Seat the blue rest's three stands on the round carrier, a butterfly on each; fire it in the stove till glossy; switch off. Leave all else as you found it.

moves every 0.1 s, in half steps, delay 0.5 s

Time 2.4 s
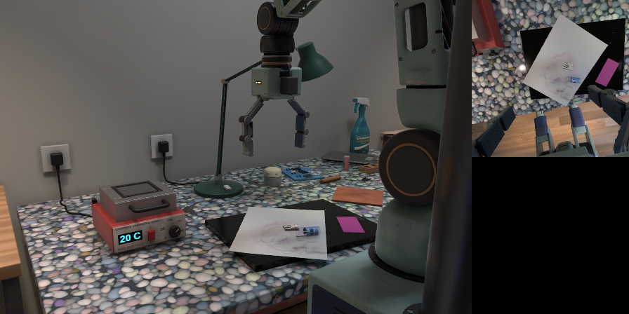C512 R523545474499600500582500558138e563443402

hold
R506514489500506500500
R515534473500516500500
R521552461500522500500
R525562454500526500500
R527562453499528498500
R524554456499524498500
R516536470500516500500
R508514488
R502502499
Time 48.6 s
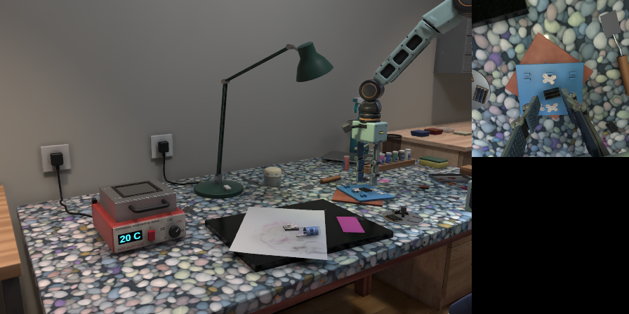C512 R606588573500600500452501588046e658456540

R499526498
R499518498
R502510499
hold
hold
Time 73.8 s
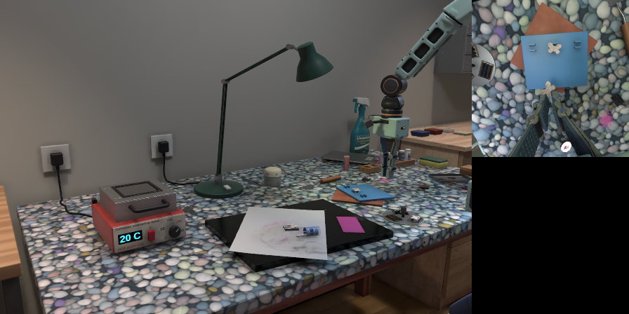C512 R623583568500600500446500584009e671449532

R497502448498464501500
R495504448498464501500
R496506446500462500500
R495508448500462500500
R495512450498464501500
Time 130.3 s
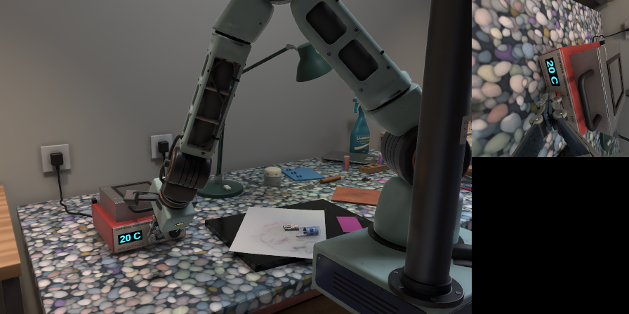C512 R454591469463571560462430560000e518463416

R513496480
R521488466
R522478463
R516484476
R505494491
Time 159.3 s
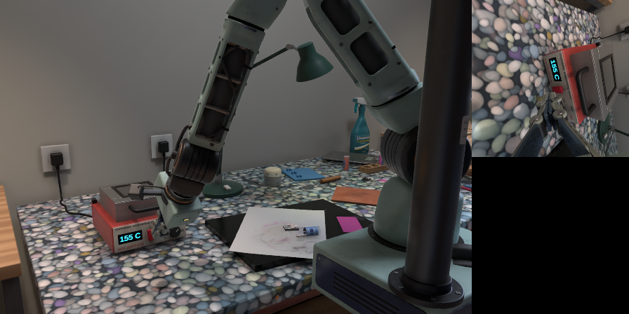C512 R458587462463571560463429560000e523459413

hold
hold
hold
hold
hold
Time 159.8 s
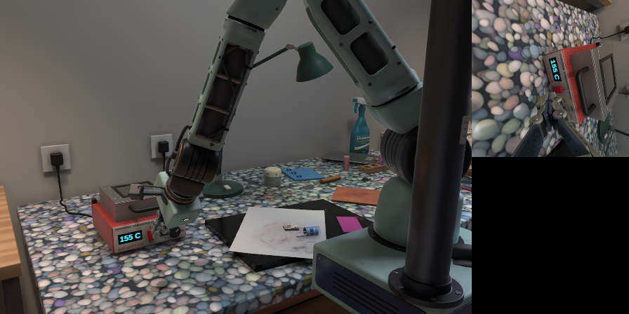C512 R458587462463571560463429560000e523459413

hold
hold
hold
hold
hold
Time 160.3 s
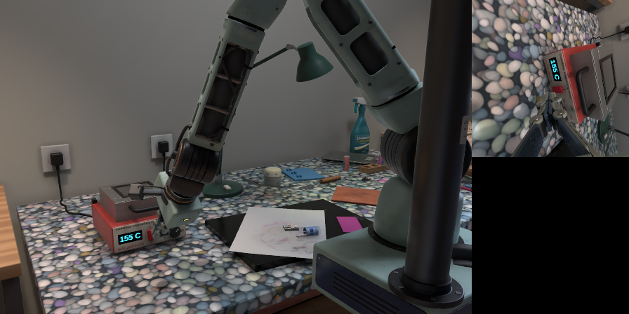C512 R458587462463571560463429560000e523459413

hold
hold
hold
hold
hold
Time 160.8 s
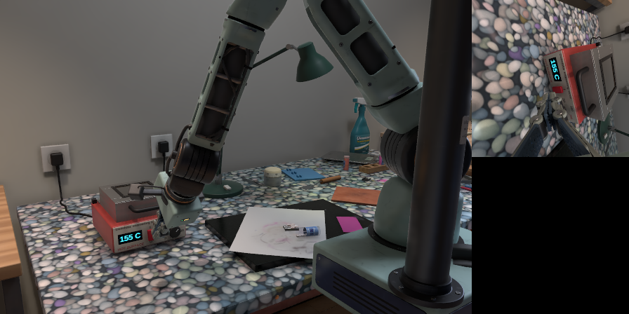C512 R458587462463571560463429560000e523459413

hold
hold
hold
hold
hold
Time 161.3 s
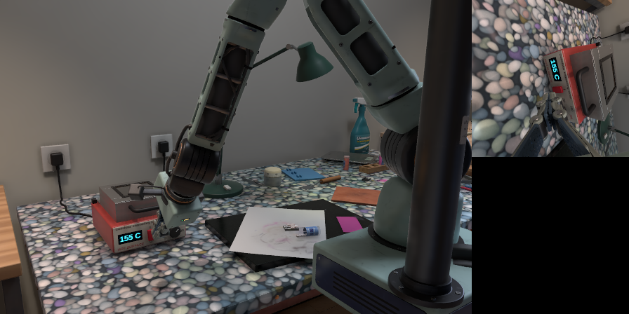C512 R458587462463571560463429560000e523459413

hold
hold
hold
hold
hold
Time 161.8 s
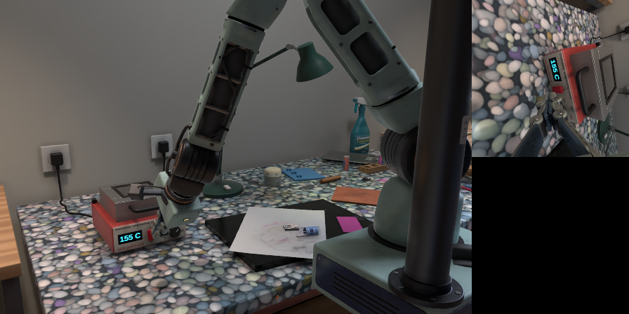C512 R458587462463571560463429560000e523459413

hold
hold
hold
hold
hold
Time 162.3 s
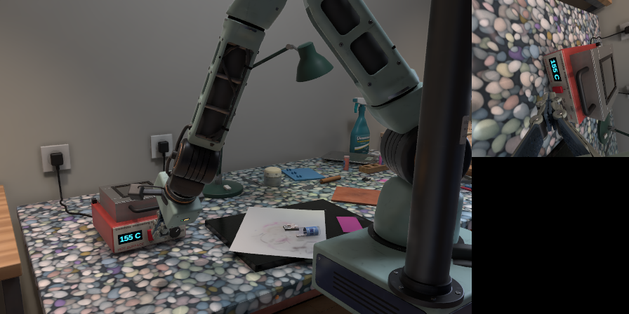C512 R458587462463571560463429560000e523459413

hold
hold
hold
hold
hold
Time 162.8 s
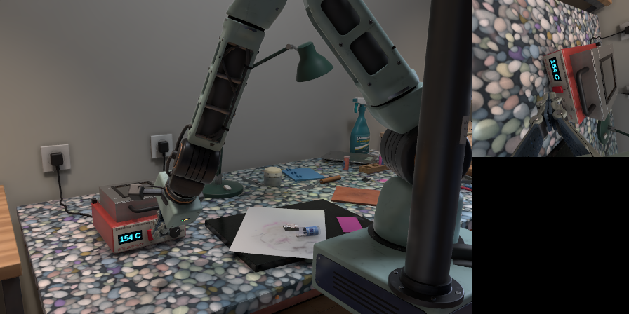C512 R458587462463571560463429560000e523459413

hold
hold
hold
hold
hold
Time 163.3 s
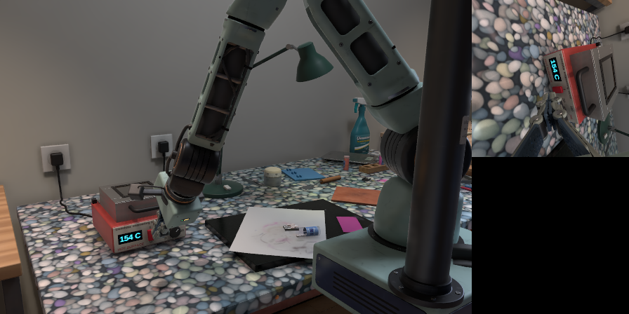C512 R458587462463571560463429560000e523459413

hold
hold
hold
hold
hold
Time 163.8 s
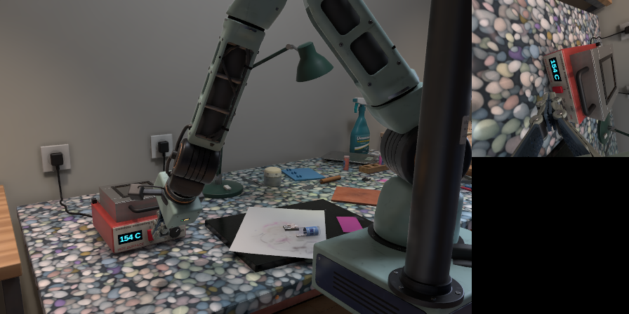C512 R458587462463571560463429560000e523459413

hold
hold
hold
hold
hold
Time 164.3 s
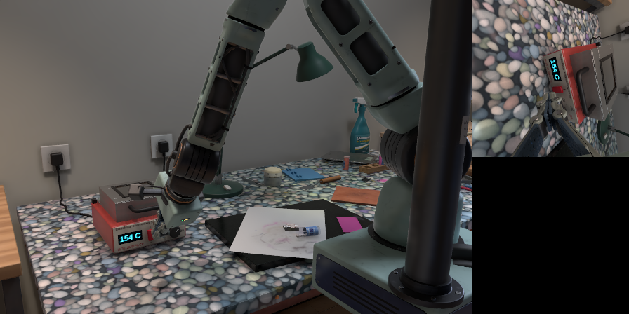C512 R458587462463571560463429560000e523459413

hold
hold
hold
hold
hold
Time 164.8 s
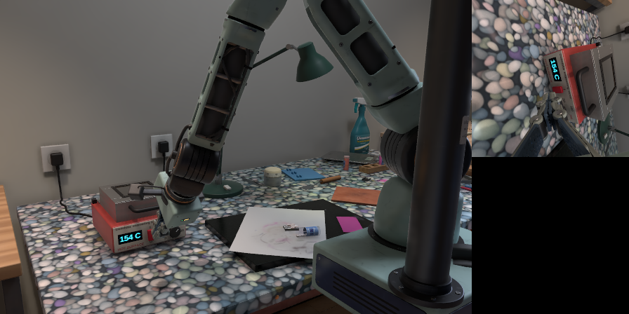C512 R458587462463571560463429560000e523459413

hold
hold
hold
hold
hold
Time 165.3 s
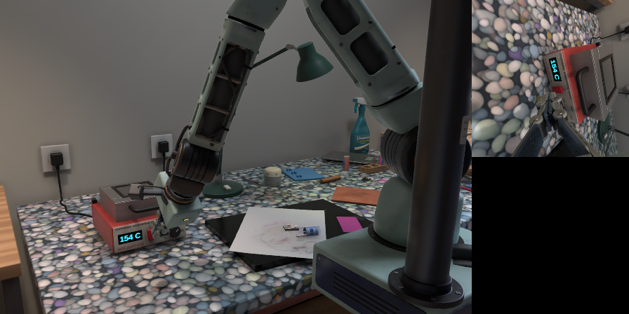C512 R458587462463571560463429560000e523459413

hold
hold
hold
hold
hold
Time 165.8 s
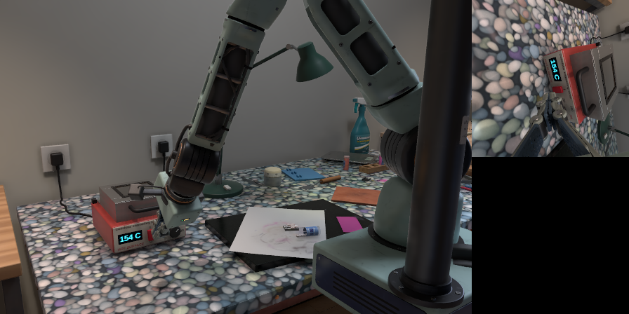C512 R458587462463571560463429560000e523459413

hold
hold
hold
hold
hold
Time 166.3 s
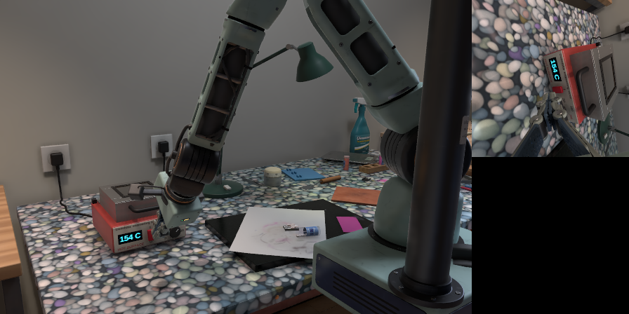C512 R458587462463571560463429560000e523459413

hold
hold
hold
hold
hold
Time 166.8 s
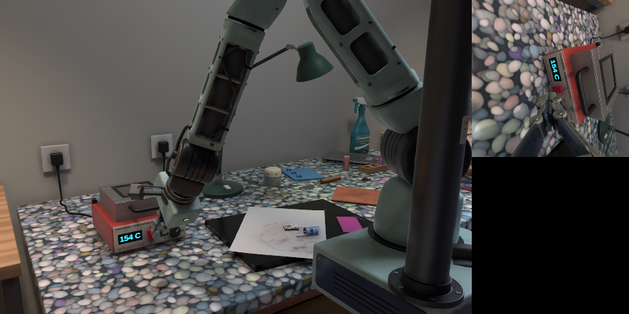C512 R458587462463571560463429560000e523459413

hold
hold
hold
hold
hold
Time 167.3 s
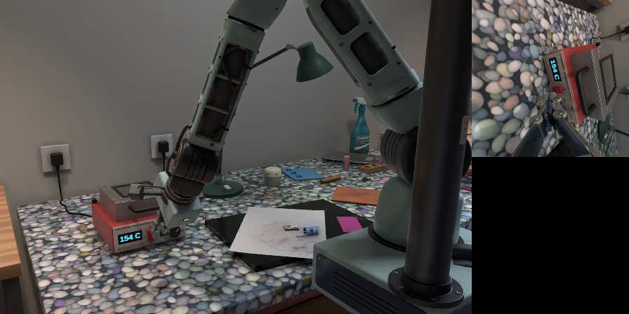C512 R458587462463571560463429560000e523459413

hold
hold
hold
hold
hold
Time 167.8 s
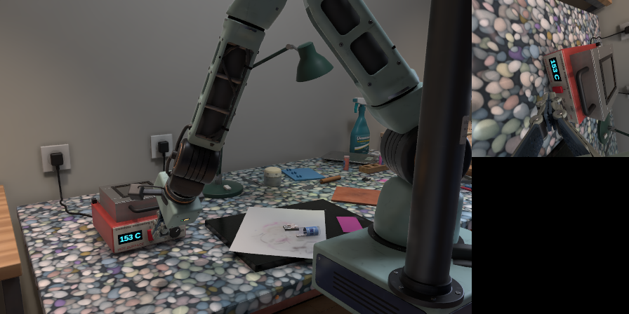C512 R458587462463571560463429560000e523459413

hold
hold
hold
hold
hold
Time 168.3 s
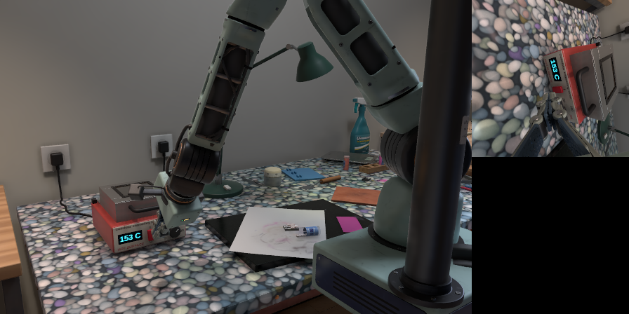C512 R458587462463571560463429560000e523459413

hold
hold
hold
hold
hold
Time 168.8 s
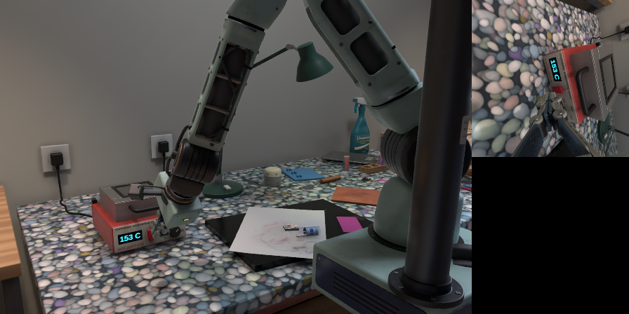C512 R458587462463571560463429560000e523459413

hold
hold
hold
hold
hold
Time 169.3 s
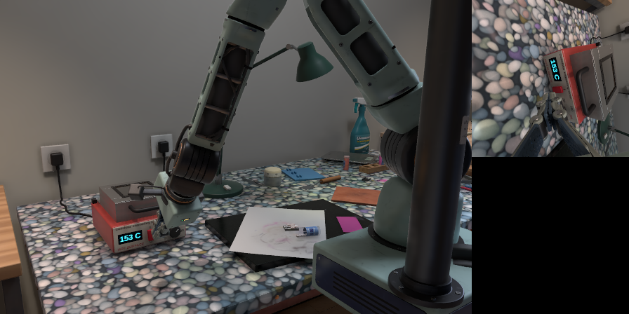C512 R458587462463571560463429560000e523459413

hold
hold
hold
hold
hold
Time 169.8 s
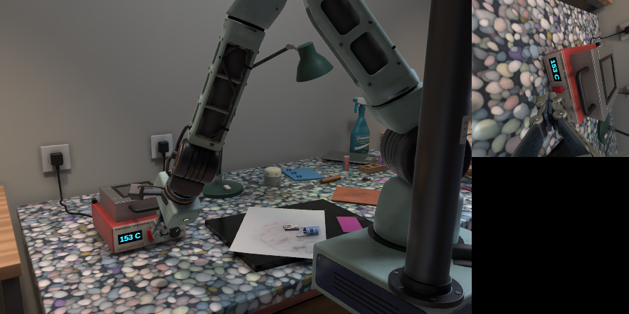C512 R458587462463571560463429560000e523459413

hold
hold
hold
hold
hold
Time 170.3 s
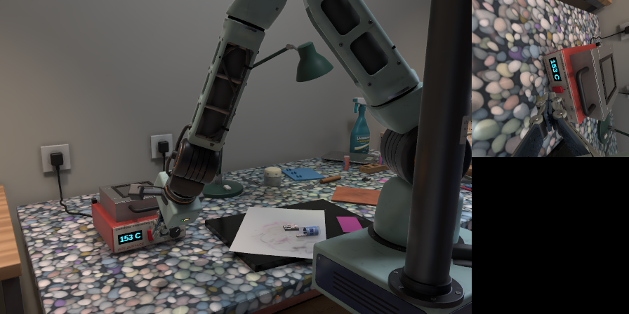C512 R458587462463571560463429560000e523459413

hold
hold
hold
hold
hold
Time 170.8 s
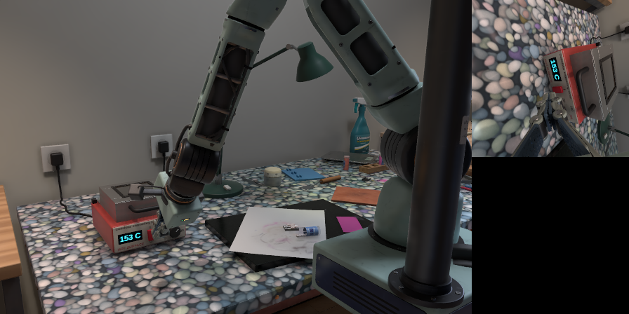C512 R458587462463571560463429560000e523459413

hold
hold
hold
hold
hold
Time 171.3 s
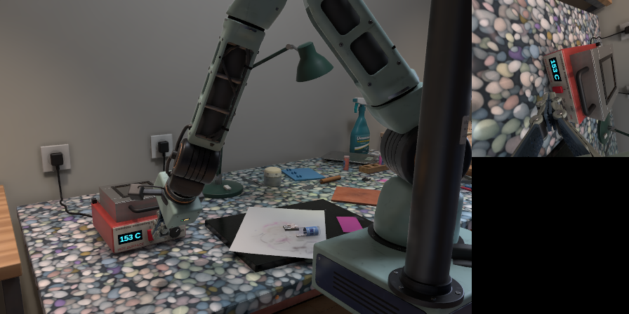C512 R458587462463571560463429560000e523459413

hold
hold
hold
hold
hold
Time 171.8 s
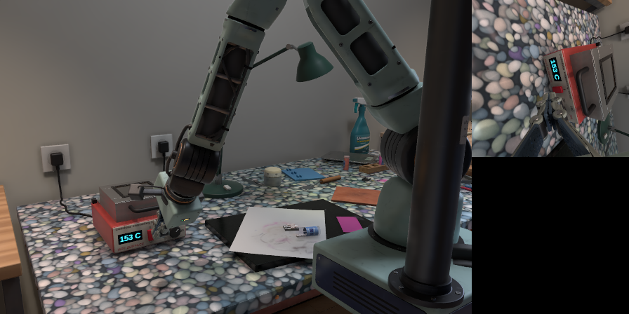C512 R458587462463571560463429560000e523459413

hold
hold
hold
hold
hold
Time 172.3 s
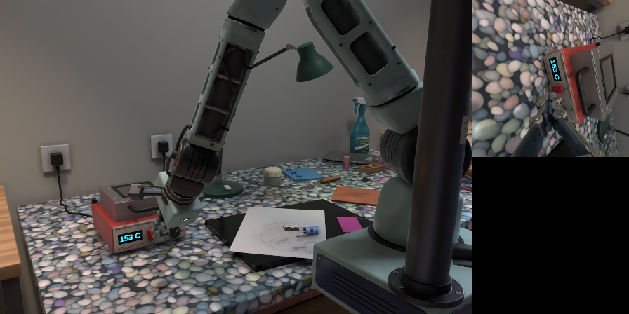C512 R458587462463571560463429560000e523459413

hold
hold
hold
hold
hold
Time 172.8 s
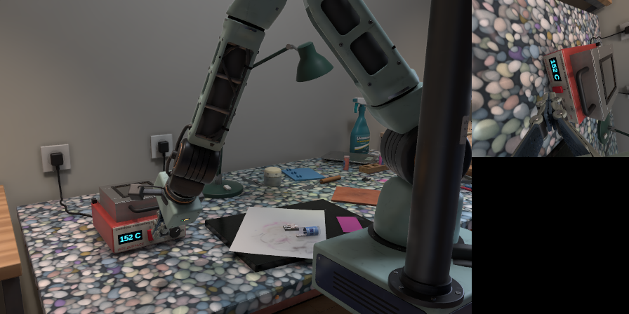C512 R458587462463571560463429560000e523459413

hold
hold
hold
hold
hold
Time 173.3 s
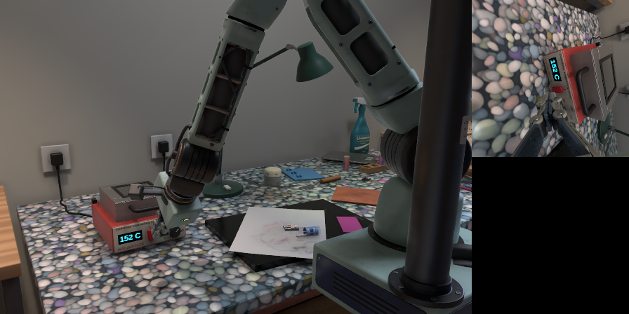C512 R458587462463571560463429560000e523459413

hold
hold
hold
hold
hold
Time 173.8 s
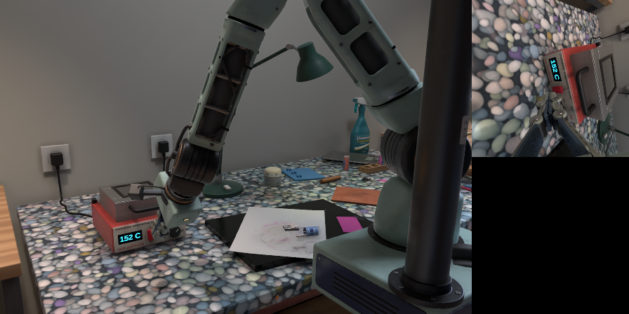C512 R458587462463571560463429560000e523459413

hold
hold
hold
hold
hold
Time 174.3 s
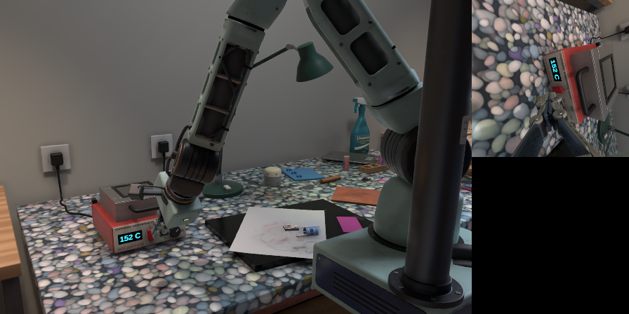C512 R458587462463571560463429560000e523459413

hold
hold
hold
hold
hold
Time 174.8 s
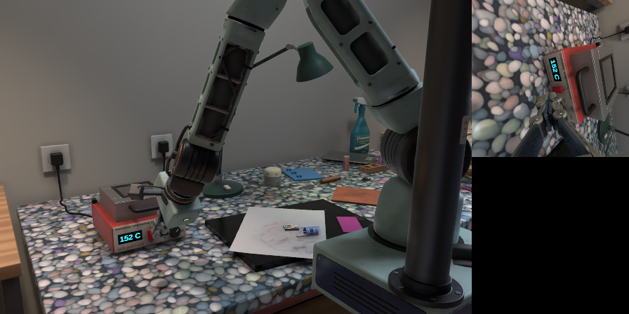C512 R458587462463571560463429560000e523459413

hold
hold
hold
hold
hold
